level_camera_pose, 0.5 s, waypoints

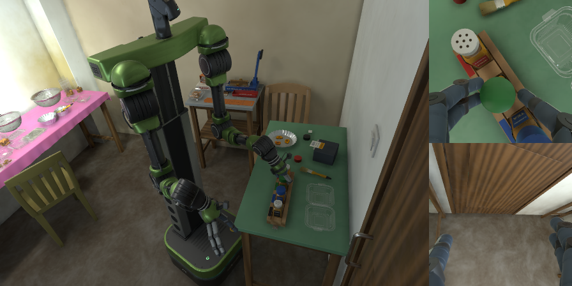R -50 850 550, 44 72 -54, -36 -41 -84, 126, tips 0 -75 146, 12 74 147, -12 74 147. L 230 982 951, 29 92 25, 51 7 -85, 45, tips 0 32 145, 12 -30 146, -12 -31 146. Base. Camera 1091, -7 61 79, 99 11 0
R487713387544572446464459416126t500500500i500500500m500500500 L557746488529592525551507415045t500500500i500500500m500500500 B500500500

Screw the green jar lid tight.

R487713388 L558746488530592524549507413036t500496500i500505500m500504500
